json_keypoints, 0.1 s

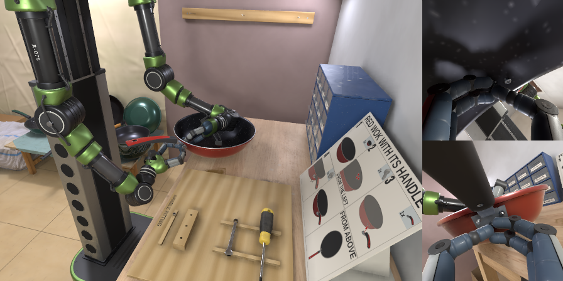R 316 33 929, 57 74 34, 82 -52 -24, 0, tips 0 -7 130, 12 9 131, -12 1 128. L 316 39 941, -64 -69 -35, 32 -65 69, 0, tips 0 7 129, 12 -9 131, -12 -3 128. Base. Camera 699 -742 1439, -29 82 -49, 94 34 2
{"right": {"points": [247.0, -56.2, 887.8, 307.6, 38.3, 931.3, 324.0, 27.9, 926.4], "thumb": [0.0, -7.1, 129.8], "index": [11.5, 8.6, 131.0], "middle": [-11.5, 1.2, 128.3]}, "left": {"points": [391.7, 121.4, 983.1, 318.7, 32.4, 948.0, 312.3, 45.3, 934.1], "thumb": [0.0, 7.4, 128.5], "index": [11.5, -9.2, 130.7], "middle": [-11.5, -2.8, 128.2]}, "base": [0.0, 0.0, 0.000]}

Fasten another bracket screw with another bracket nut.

{"right": {"points": [246.3, -55.9, 887.6, 306.9, 38.7, 931.0, 323.2, 28.4, 926.1], "thumb": [0.0, -0.2, 125.4], "index": [11.5, -1.4, 125.4], "middle": [-11.5, -0.4, 127.4]}, "left": {"points": [392.3, 122.4, 981.6, 321.0, 31.1, 948.1, 312.2, 46.4, 933.1], "thumb": [0.0, 11.4, 128.5], "index": [11.5, -12.4, 130.9], "middle": [-11.5, -6.8, 128.3]}, "base": [-0.1, 0.0, 0.000]}
